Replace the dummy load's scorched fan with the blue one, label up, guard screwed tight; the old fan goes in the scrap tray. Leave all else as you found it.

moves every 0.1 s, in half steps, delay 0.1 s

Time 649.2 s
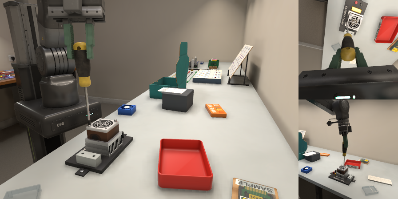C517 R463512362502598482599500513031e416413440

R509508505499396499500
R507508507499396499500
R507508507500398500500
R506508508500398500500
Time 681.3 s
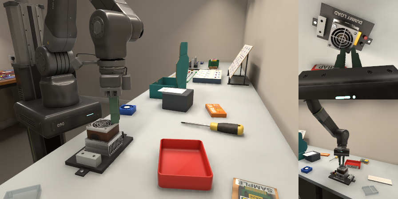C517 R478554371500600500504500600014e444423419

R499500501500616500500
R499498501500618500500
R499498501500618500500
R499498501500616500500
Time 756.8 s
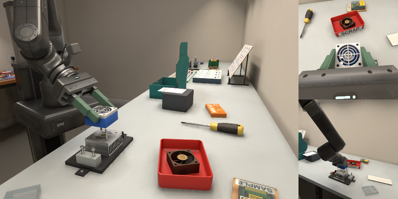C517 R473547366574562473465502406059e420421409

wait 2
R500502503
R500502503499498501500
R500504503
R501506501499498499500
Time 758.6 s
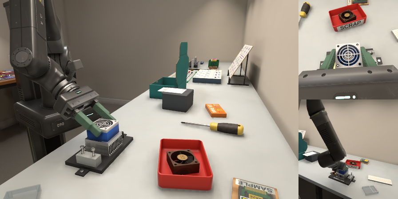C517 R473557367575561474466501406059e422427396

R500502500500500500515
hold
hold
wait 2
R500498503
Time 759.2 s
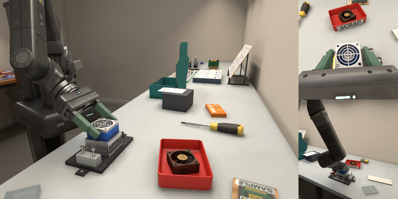C517 R473557366575561474466501406074e422428395

hold
hold
hold
R500492500
R499482501499500501500
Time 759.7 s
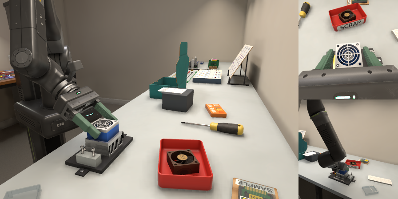C517 R473557367575561474466501406074e422428395

R500470503497496503500
R500462503492492506500
R499462499478480515500
R498468496465466525500
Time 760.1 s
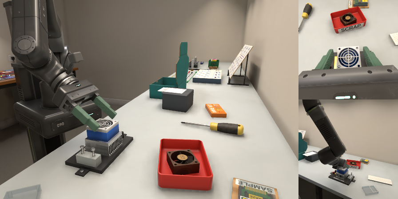C517 R473551367574562474469498405074e421423404

R500476494453452533500
R497482494446440537500
R496486493443432540500
R497486492445430542460
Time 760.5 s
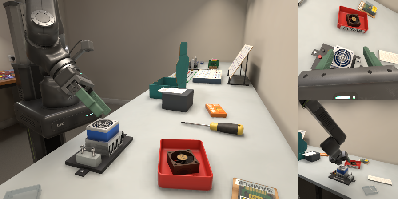C517 R473546365567571477508463408074e421418416

R498488490448428539460
R495492490452426537460
R494496486455424537500
R495498485457422537500
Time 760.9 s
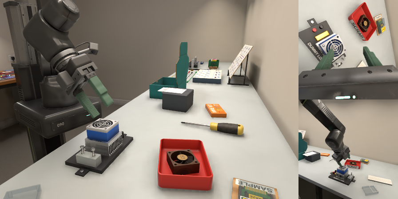C517 R472543363556581481564443449074e422417422

R497500483459420535469
R497502483462418535500
R495504485466416534500
R495502482469414531500
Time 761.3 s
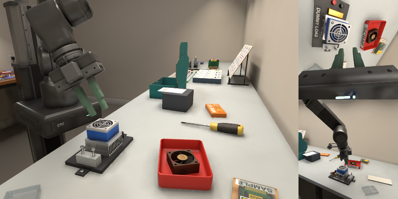C517 R471543359543589485590459516022e425417422

R494502483473412529500
R494502483476410529500
R495504485478410529500
R495506487480410528500
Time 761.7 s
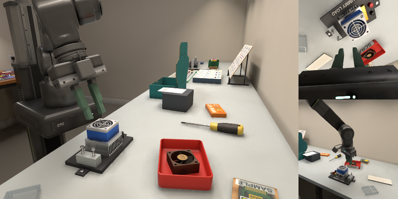C517 R470544355530595490563488576022e429419419

R495510490484408526500
R494514492490406526500
R494516492492406523500
R494518492496408521500
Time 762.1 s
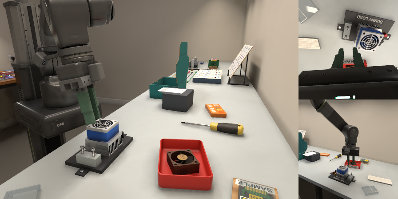C517 R469546352515599495498505600022e434422414

R496522493499416518500
R497528494500428514500
R497536497499452510500
R497540500500474506500
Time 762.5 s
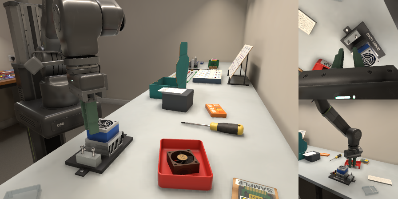C517 R468551350503600500438502579022e440426409

R497532500500488503500
R499522501
hold
R499502501
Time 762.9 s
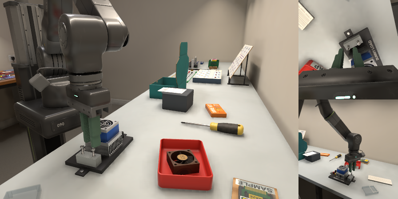C517 R468559350500600500429500570022e444429405

hold
hold
R500502503500500500494
R499508504
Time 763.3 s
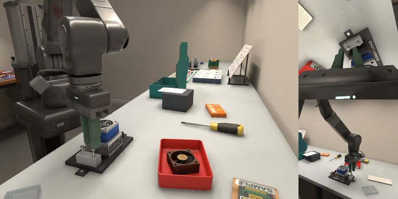C517 R468559350500600500429500571022e444429404

R497512503501500499500
R499514501
R499512501
R499508501
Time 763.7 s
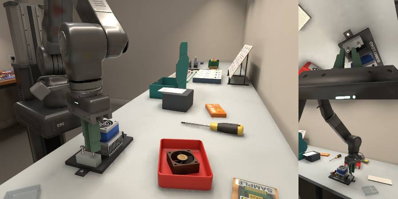C517 R468562350500600501429500570016e445431403

hold
hold
R499498501500502500484
hold
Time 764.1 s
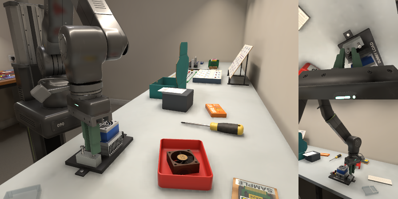C517 R468563350500600501429500571008e445431402

hold
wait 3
R500486503
R500470503500496500500
R499448501500480500500
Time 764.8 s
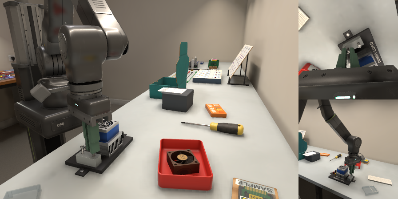C517 R468562350500600501430500571008e445431403

R499432501500460500500
R500422506500434500500
R503424511500414500500
R514446532500406500500
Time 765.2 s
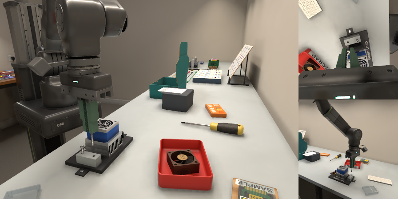C517 R468548351500600501411500547008e439425410

R525470556500404500500
R532488571500402500500
R534498575500406500500
R528506564501422499500
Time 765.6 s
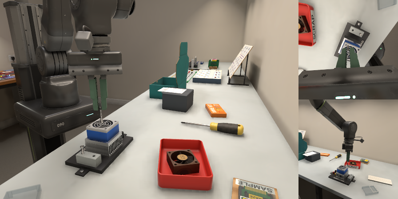C517 R473540361499600500403499475008e437421420

R519510547501444499500
R509514525501470499500
R503514508500490500500
hold
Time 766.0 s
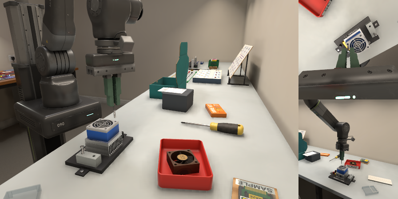C517 R478543371500600500423500436008e438420424

hold
hold
R499500501
R497502500
R497506500
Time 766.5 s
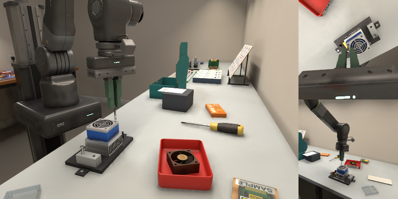C517 R478544371499600500423500436008e438420424

R499506501
R499506501
R499506501
hold
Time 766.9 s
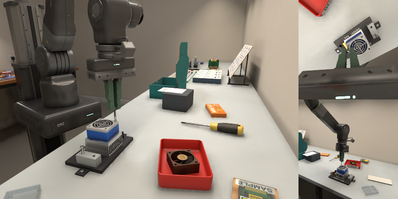C517 R478545371499600500423500436008e439420423

hold
hold
R499502501
R499506501
R500508500
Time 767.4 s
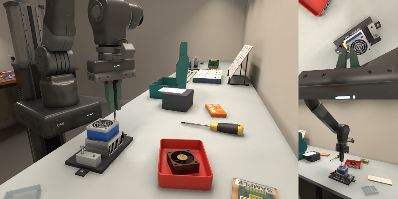C517 R478546371499600500423500436008e440421423

R500508500
hold
hold
hold
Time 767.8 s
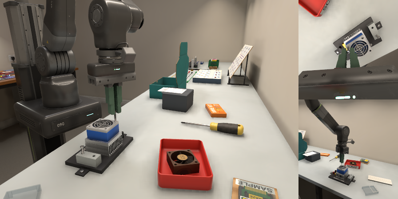C517 R478548371499600500423500436008e441421422

R499508501
R499516501
R499522501
R499522501
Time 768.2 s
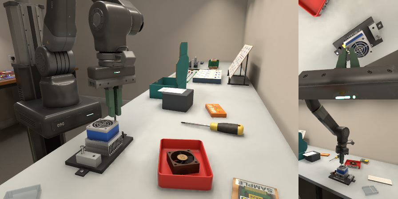C517 R478550371499600500423500436008e442422421

R499516501
R500508500
R499504501
hold
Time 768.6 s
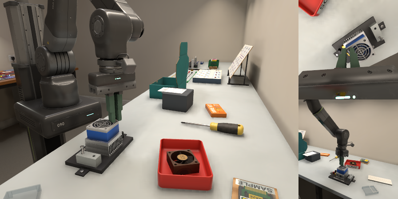C517 R478553371499600500423500436008e444423419

hold
R500502500500550500500
R500502500500600500500
R499502499500616500500
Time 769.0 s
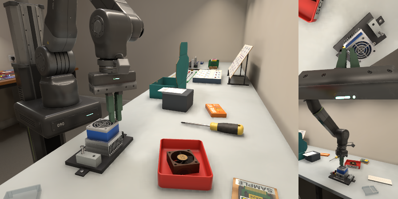C517 R478553372499600501409500457008e444423419

R497500500500618500500
R497500500500620500500
R497500500500620500500
R497500500499618501500
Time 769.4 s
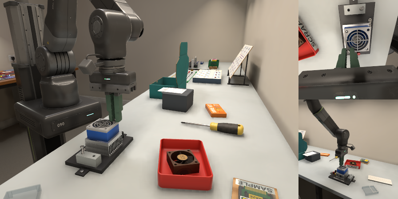C517 R478553372500600501410500544008e444423419

R497500500499618501500
R497500500500620500500
R497500500500620500500
R496500502500618500500
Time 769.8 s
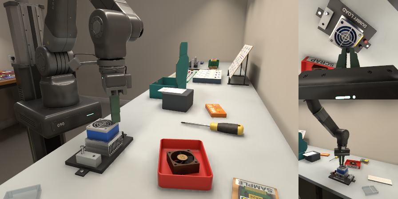C517 R478553371501600500479500598008e444423419

R496500502500618500500
R496500502501618501500
R496500502501618501500
R496500502500618500500
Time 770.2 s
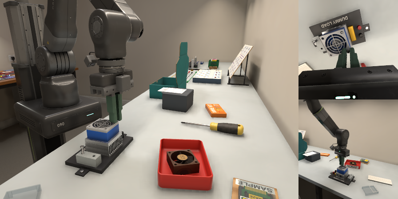C517 R478553371501600500563500578008e444423419

R496500502500618500500
R497500503500618500500
R497500503500618500500
R497500503500618500500
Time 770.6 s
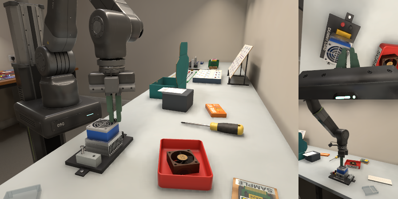C517 R478553371500600499600500499008e444423419

R497500503500618500500
R497500503500618500500
R497500503501618499500
R499500501501618499500
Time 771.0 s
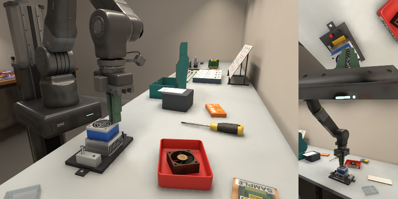C517 R478554371500600499562500421008e444423419

R499500501500618500500
R499500501500618500500
R499500501500610500510
R499500501500574500506
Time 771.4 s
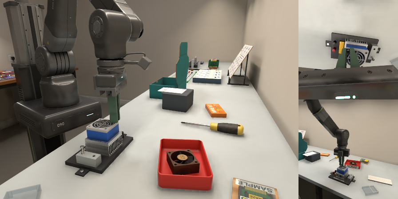C517 R478554371500600500478500403008e444423419

R499498501500532500500
R499498501500504500500
R499498501500484500500
R499498501500444500500
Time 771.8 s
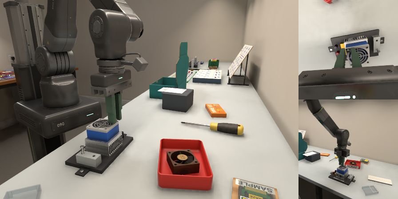C517 R478553371500600500458500409014e444423419

R499498501500404500500
R499500501500386500500
R499500501500384500500
R499500501500384500500
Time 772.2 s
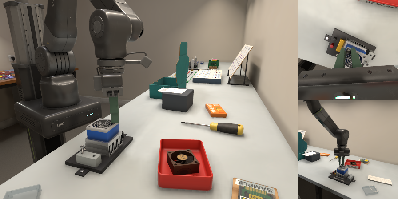C517 R478554371499600500527500404014e444423419

R500498500500382500500
R500498500500382500500
R499498501500384500500
R499500501500384500500
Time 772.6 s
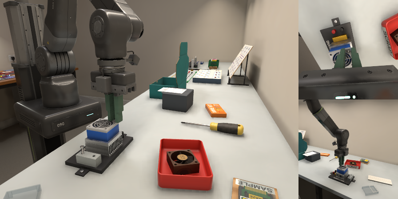C517 R478553371500600500592500461014e444423419

R499500501500384500500
R499498501500384500500
R499498501500382500500
R499500501500382500500
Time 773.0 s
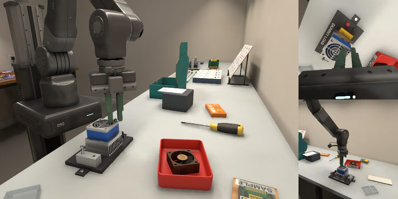C517 R478553371500600499589500546014e444423420

R499500501500384500500
R499498501500384500500
R499498501500384500500
R499498501500384500500
